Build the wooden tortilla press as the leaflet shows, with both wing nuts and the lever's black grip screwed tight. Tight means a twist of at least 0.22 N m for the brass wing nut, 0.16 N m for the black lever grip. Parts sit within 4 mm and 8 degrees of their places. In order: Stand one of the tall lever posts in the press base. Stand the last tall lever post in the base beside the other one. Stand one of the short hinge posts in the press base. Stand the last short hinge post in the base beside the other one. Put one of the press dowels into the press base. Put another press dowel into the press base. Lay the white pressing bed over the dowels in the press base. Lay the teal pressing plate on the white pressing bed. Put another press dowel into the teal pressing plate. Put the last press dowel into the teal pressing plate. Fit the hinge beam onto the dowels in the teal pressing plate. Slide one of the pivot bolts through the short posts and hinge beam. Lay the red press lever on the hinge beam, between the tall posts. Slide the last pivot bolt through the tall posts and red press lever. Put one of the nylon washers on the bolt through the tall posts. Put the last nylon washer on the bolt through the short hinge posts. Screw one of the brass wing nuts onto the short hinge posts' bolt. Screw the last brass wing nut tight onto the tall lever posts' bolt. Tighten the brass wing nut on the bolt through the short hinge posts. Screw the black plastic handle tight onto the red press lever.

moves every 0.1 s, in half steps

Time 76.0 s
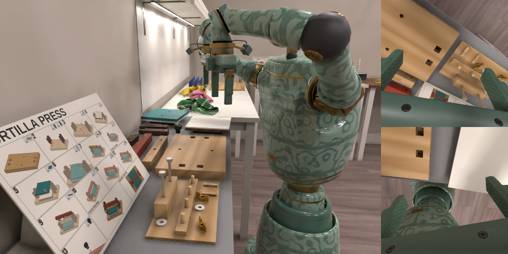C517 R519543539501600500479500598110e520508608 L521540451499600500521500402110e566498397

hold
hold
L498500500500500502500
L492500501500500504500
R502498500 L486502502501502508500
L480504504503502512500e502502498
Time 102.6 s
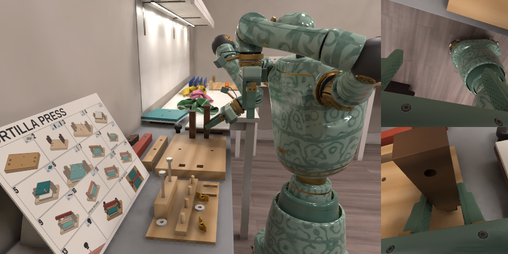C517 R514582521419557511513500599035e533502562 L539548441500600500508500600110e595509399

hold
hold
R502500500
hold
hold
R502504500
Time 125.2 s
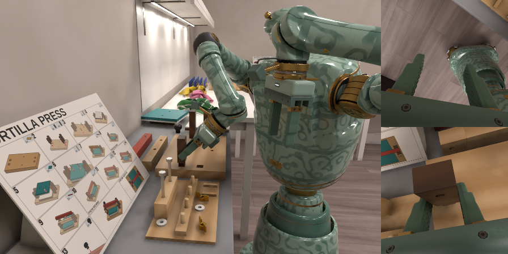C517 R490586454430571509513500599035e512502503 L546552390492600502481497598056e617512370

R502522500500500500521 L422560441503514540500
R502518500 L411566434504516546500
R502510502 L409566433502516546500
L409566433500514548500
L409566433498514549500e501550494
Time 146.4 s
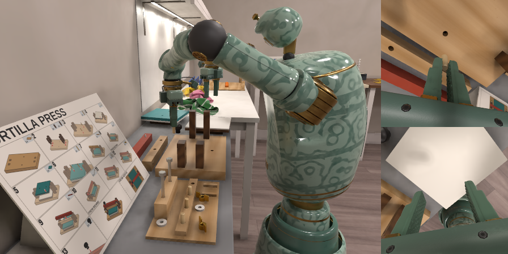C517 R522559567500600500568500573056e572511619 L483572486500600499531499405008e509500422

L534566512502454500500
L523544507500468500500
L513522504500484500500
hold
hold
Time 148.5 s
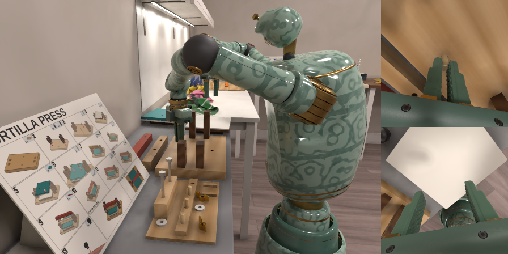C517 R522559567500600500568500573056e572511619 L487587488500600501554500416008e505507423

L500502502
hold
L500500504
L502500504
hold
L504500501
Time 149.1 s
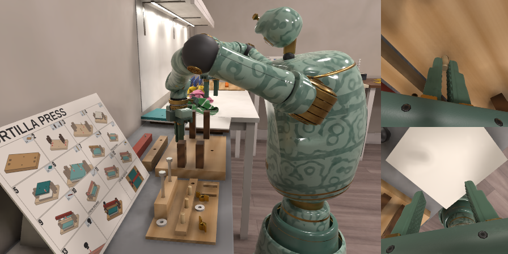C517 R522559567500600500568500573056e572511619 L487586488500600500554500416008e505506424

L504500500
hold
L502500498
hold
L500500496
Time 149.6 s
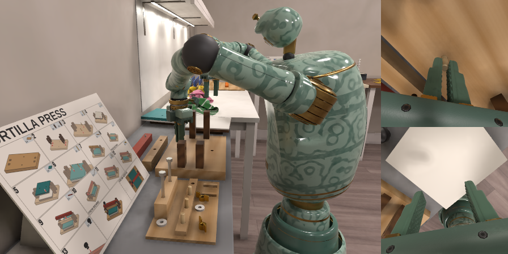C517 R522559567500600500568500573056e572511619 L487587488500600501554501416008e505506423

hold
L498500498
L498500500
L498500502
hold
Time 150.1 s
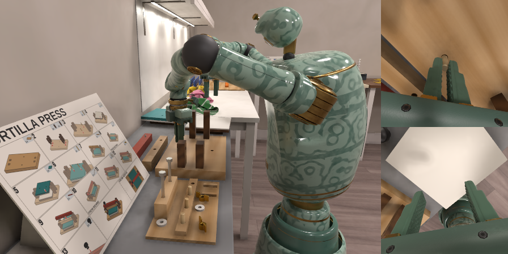C517 R522559567500600500568500573056e572511619 L487587488501600501554500416008e505507423

hold
L500500502
L502500500
hold
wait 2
L500506500
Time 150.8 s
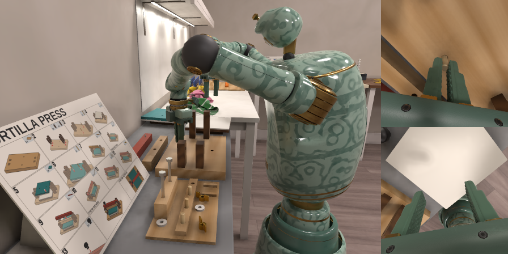C517 R522559567500600500568500573056e572511619 L487587488500600501554501416008e505507423

L502512500
L502520500
L502524500500500500517
L502520502
L500512500
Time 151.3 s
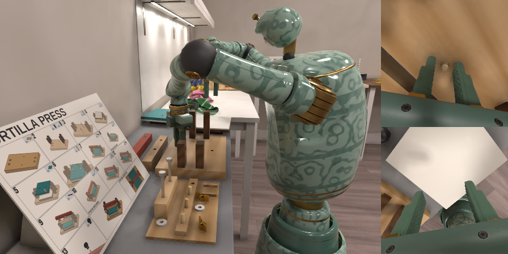C517 R522559567500600500568500573056e572511619 L487592488500600501554500416025e504509424

L500504500
hold
L502496500
L502488500500500500504
L501466496500496500500
L501438492500488500500
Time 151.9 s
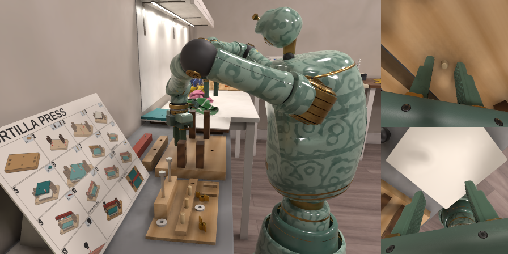C517 R522559567500600500568500573056e572511619 L487589488500600501555500416029e504508423

L502410484500472500500
L504396469500456500500e534440468
L509402444498444500500
L513420422498436498500
L516450399498434498500
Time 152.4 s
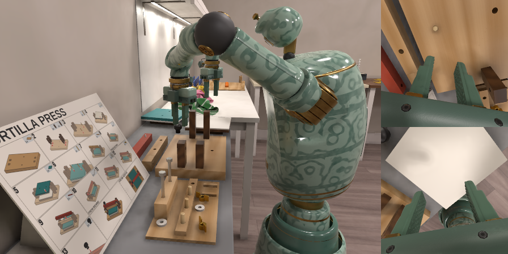C517 R523559567500600500568500573056e572510619 L489565477500600501584501446029e514495411

L516474383498436500500
L517490375498438500500
L519496373498438498500e553530387
L521500373498440498500e553552387
L519504373498440498500e557566390
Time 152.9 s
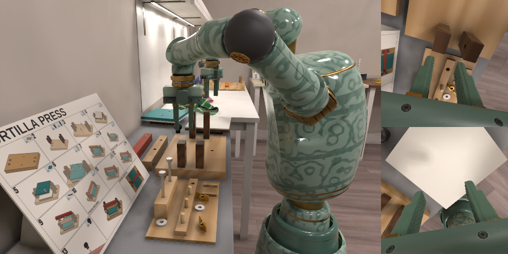C517 R522559567500600500568500573056e572511619 L493562445500600501600500499029e527499381

L517514377498438500500e559574404
L518530383496434500500e560580416
L516556397496432499500
L512576416496436499500
L509574444498450498500
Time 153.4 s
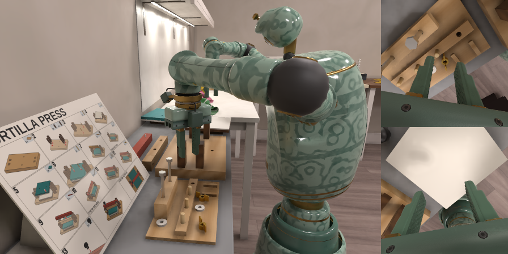C517 R522559567500600500568500573056e572510619 L497573417500600501583499555029e543519361

L506556469498466500500
L504532487498482500500
L501510496
hold
hold
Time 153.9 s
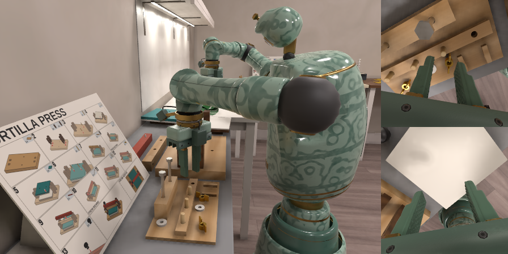C517 R522559567500600500568500573056e572510619 L498581413500600500573500568029e545524358

L500512500
L500526498
L500540498
L500548498
L502540498
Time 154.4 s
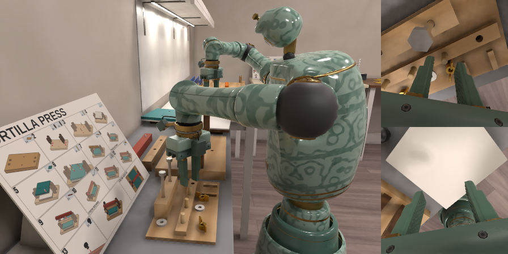C517 R522559567500600500568500573056e572510619 L498589412500600500574500568029e544526358

L502526500
hold
L500502500
hold
hold
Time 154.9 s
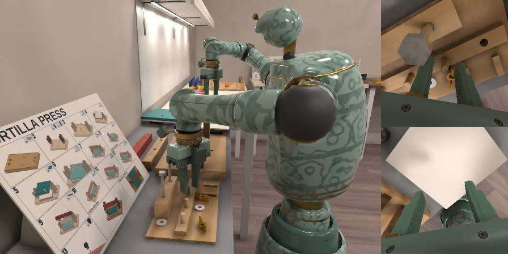C517 R522559567500600500568500573056e572510619 L498592412500600500574500568029e544527358

L502500500500500500470
hold
hold
hold
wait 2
L500484500
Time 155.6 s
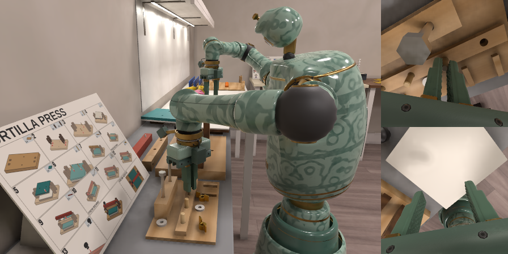C517 R522559567500600500568500573056e572510619 L498592412500600500574500568008e544528358

L500466502
L501440506
L503418512
L509402525
L513398541
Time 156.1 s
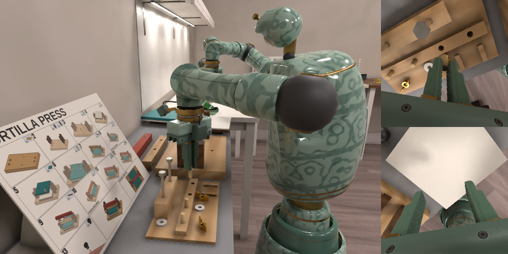C517 R522559567500600500568500573056e572510619 L498575415500600500573500568008e544522359

L520414566
L525438588
L531468605
L534488615
L535498619e431462577
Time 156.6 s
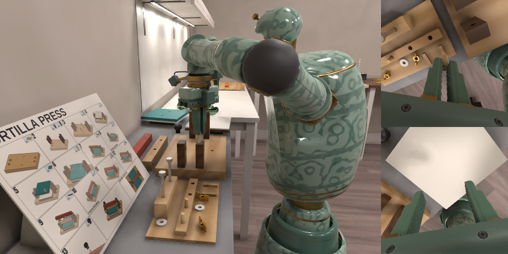C517 R522559567500600500568500573056e572510619 L505561438500600499574501568008e531510372

L535500619502500500500e432464589
L535504619
L535512617
L534528613
L531548605
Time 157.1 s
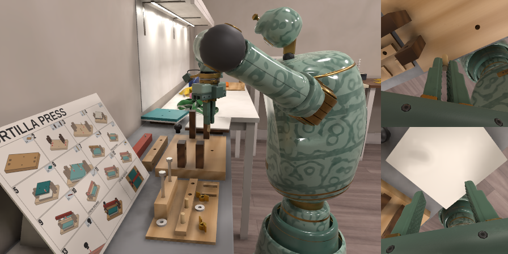C517 R522559567500600500568500573056e572511619 L513563469500600499574501568008e514503398

L527572585
L520586566
L513578543
L509558523
L505530509
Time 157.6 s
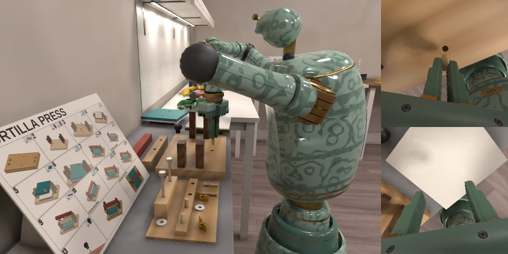C517 R522559567500600500568500573056e572511619 L518582484500600499573500568008e504512415

hold
hold
hold
L498508500
L496516500
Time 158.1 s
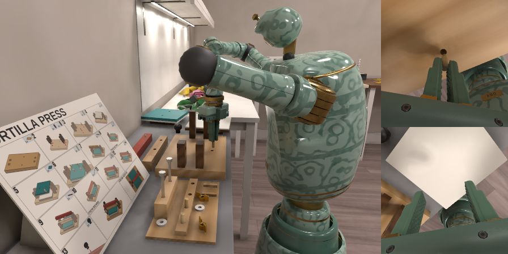C517 R522559567500600500568500573056e572511619 L518584484500600500574500568008e504513416

L496518500
L498516500
L498510500
L500506500
hold
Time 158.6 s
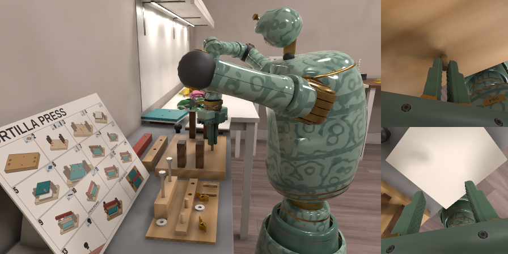C517 R522559567500600500568500573056e572511619 L517587484500600500573500568008e503515416

hold
hold
L502504500
L502512500
L500520500
L500522500500500498517
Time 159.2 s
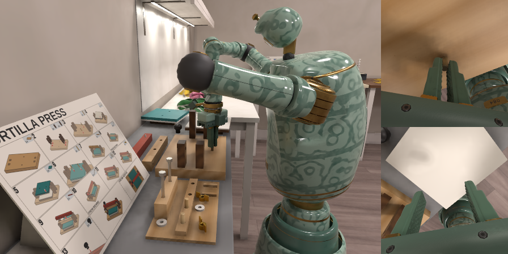C517 R522559567500600500568500573056e572511619 L517590484500600500574500568008e502517417

L500518500500500500500
L502514500
hold
hold
hold
L500496500
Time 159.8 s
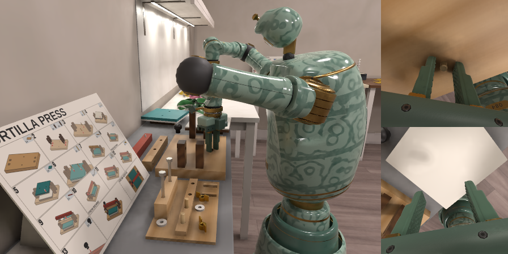C517 R522559567500600500568500573056e572511619 L517593485500600500574500568025e502519417

L500484500
L500470500
L502464500
L502466500
L502480500
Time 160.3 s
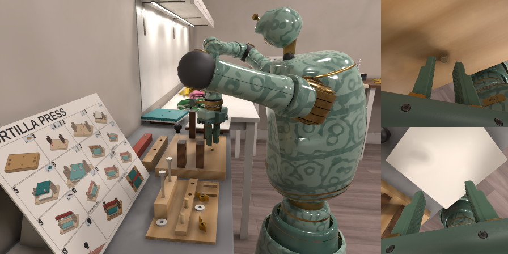C517 R522559567500600500568500573056e572511619 L517586485500600500574500568025e503515416

L500494500
hold
hold
hold
B496495499
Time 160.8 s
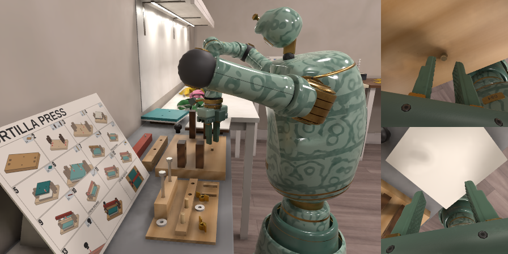C517 R522559567500600500568500573056e572511619 L517586485500600500574500568025e503515416

B490487499
B483479500
B478472500
B475468500
B475468501
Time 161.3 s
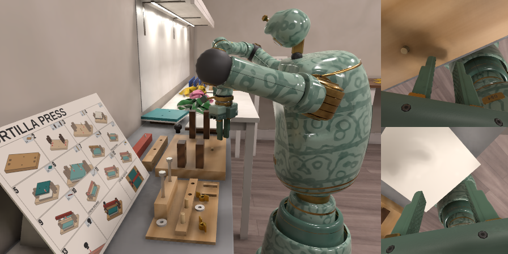C517 R535559579500600500568500573056e583511630 L529586497500600500574500568025e514515427

B476469501
B480474500
B485481500
B492490500
hold
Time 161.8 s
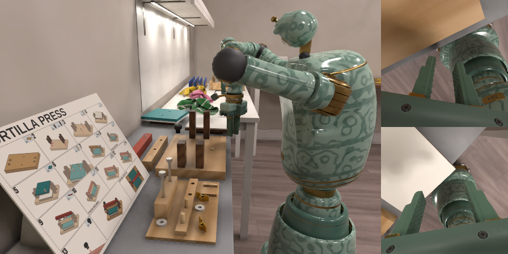C517 R544559588500600500568500573056e593511640 L539585506500600500574500568025e524515437

hold
hold
hold
R500502502500516500540 L499498506500490500540
R494506503500538500540 L493498511500480500540
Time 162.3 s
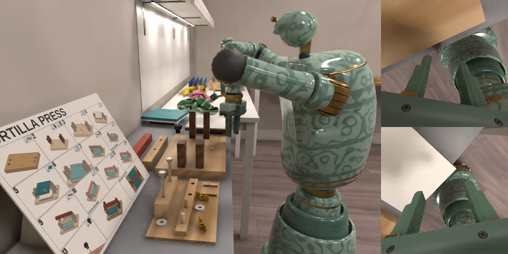C517 R543560588500600500574500567070e593511640 L538585506500600500570500571052e524515438

R491512505500562500540 L488498520498466500540
R489516507500582500524 L483498528498452502540
R489518509500592502500 L482498532498446502540
R487518510500594502500 L482496530500446502500
R487518510500594502500e496506500 L482496530500446502500
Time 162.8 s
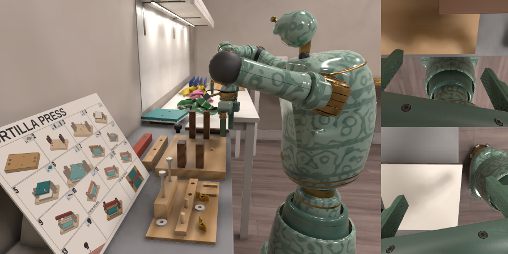C517 R540564590500600501600500496110e591514641 L533585514500600499532501595110e523516444

R489518509500594502500 L482496532498446502500
R489516509500596502500 L482496532498444500500
R487518510500596502500 L484496532500446502500
R487518508500594502500 L482498530500446502500
R487516508500594502500 L482498530498446502500
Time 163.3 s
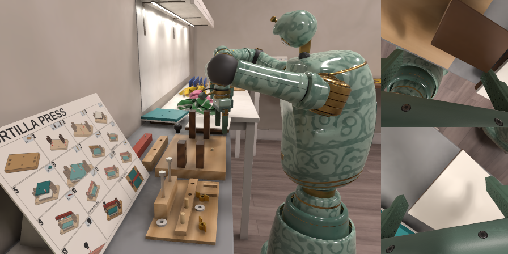C517 R537569593500600502561501421110e589517641 L528584522500600498482502598110e522518452

R487516510500594502500 L482496532498446502500
R487518510502594502500 L482496532500446502500
R489518509502596502500e494504499 L482496530500444502500
R489518507500596504500 L482496532499444504500
R487518510500594504500 L482496532499446504500
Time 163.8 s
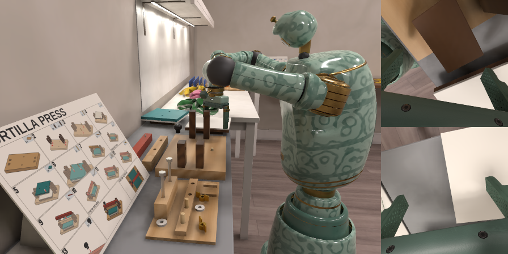C517 R533574595501600503477503403110e587520641 L523583531500600496435503576110e522520461

R487518510500594504500 L482496532500446502500
R487518510500594504500 L480496531500446502500
R487516510500596504500 L480496531500446504500
R489518509500596502500 L482498532499446504500
R489518507500596504500 L484498530498448502500
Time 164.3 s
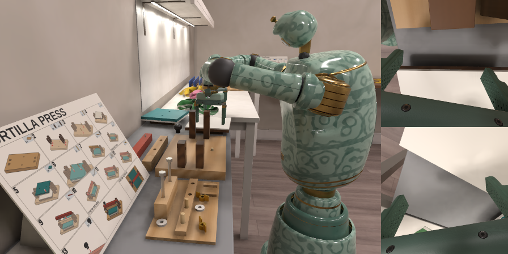C517 R530579598501600503415502448110e586524641 L518583538500600496408501540110e524522470

R487518508502594504500e492510499 L487498524500460502500
R487516510502588504500e494506499 L492496515500474502500
R491512507500570502500 L497498506500488502500
R495508505500550502500
R498504500500526502500
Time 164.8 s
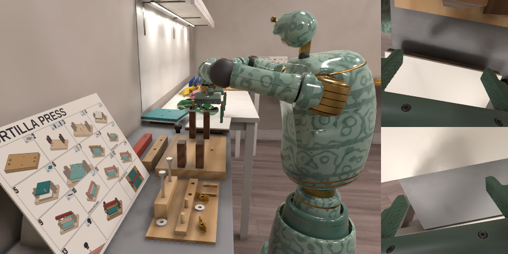C517 R527583600501600504402501518110e584527641 L516583542499600495402500519110e525523474

hold
hold
hold
R502506500 L500510500
R502516498 L502524498
R502530498 L502540498
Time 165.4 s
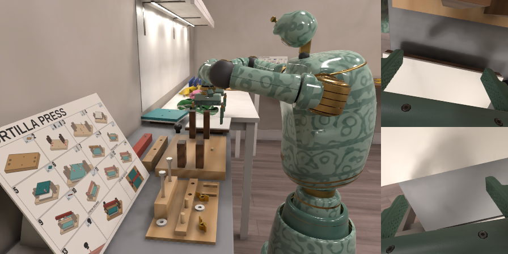C517 R527585600501600504402500519110e584528641 L516585542499600495402500519110e525524474

R501538496 L502546500
R501538494 L502536502
R501532492 L502522504
R501520494
R501510494
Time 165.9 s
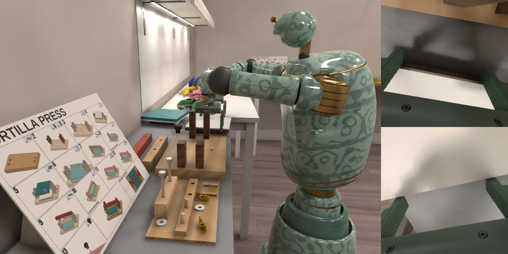C517 R527594598501600504402500519110e582531641 L516593542499600495402500519110e524529474

hold
hold
R500500500
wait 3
R500498496 L500500504
R499498492 L501500510
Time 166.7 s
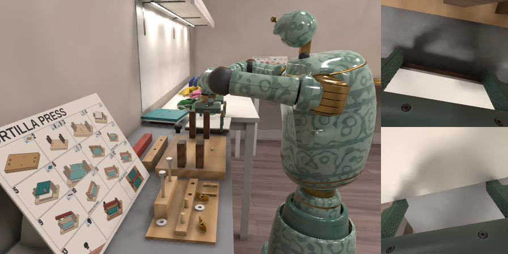C517 R527594598501600505402500519109e582531641 L516593542499600495402500519110e524529474

R499498488 L504500514
R498498484 L504500516
R498498484498500500500
hold
hold
hold
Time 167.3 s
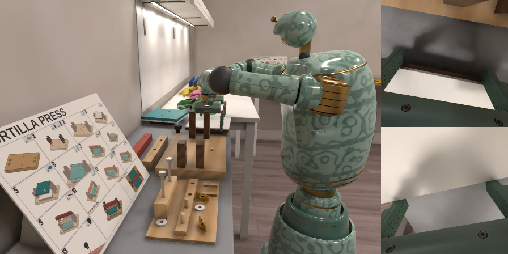C517 R527594598501600506402500519109e581531640 L516593542499600493402500519110e525529475

R500490484 L506492515
R500480484 L506482513
R500462482 L505462511
R500446480 L505446509
R499434474496498500500 L504432503
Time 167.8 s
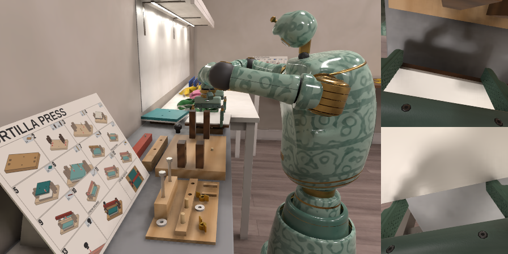C517 R527586597501600506402500519110e581529640 L515586542499600493402501519110e525525475

R496426470 L504424500
R496420464496496500500 L505420493506498501500
R495418458 L504420487
R494424450496496500500 L504422479506498499500
R493430444496496500500 L501426474504498500500
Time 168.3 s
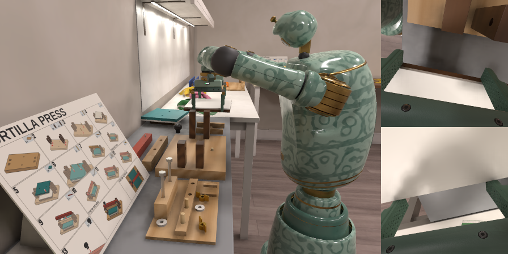C517 R525567590502600506401501517110e577520637 L515567535499600494401500517110e526513468

R492440434496496502500 L500438464504498500500
R493450424496496502500 L498448454506498499500
R489462415496494500500e455472459 L497462446506496499500
R487476409e450478454 L496474438
R487486407494494503500e447484448 L494484436
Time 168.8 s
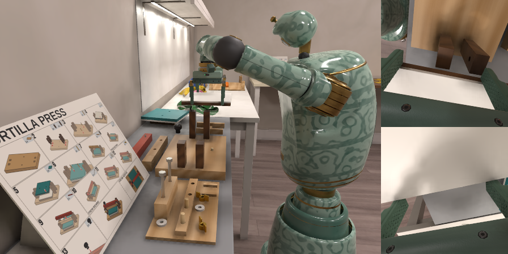C517 R522558573502600506401501515110e567512627 L513558517499600494401500515110e526507452

R486492405e449492450 L492490434504498500500
R486492405e444496440 L490492435
R486494403496496502500e446496436 L488492435504498498500
R484496403 L486492435
R482496403 L484494435
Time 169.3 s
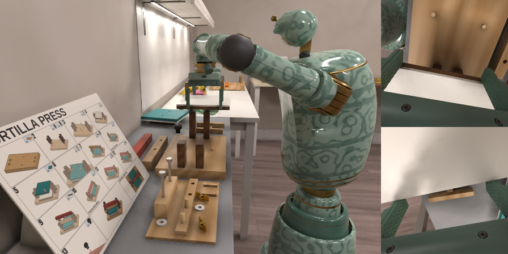C517 R517558553502600507401501515110e554510612 L509557496499600494401500515110e528506432

R480496404 L482494436
R482494405 L482492436
R482496403 L484492435
R482496403 L482492436
R482496403494496503500 L482494438
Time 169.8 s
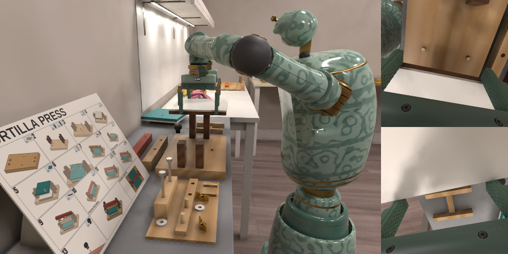C517 R511558532502600507401501515110e545509594 L504557476499600494401500515110e534507416

R482498405 L482498440
R485508413 L483506446
R488518421 L486514455
R492534436 L490530469
R496546450 L494544485
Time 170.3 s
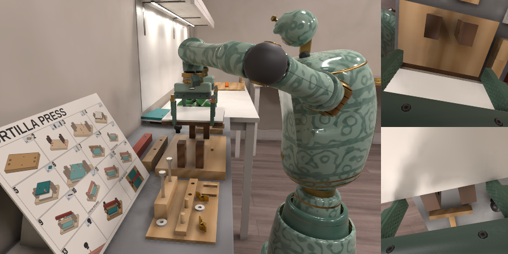C517 R507564517502600507401501515110e540512577 L500563460499600494401500515110e540511404

R498556466 L500556500
R501562476 L503560510504496500500
R504558481 L504556514
R506548481 L504548516
R506534481 L504532516
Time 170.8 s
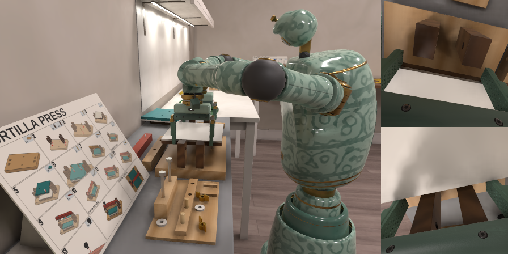C517 R507580515502600507401501515110e537522577 L499579459499600494401500515110e539520402

R504520481 L504518516
R504508481 L504506516
hold
hold
hold
R504496483498496502500 L504496516
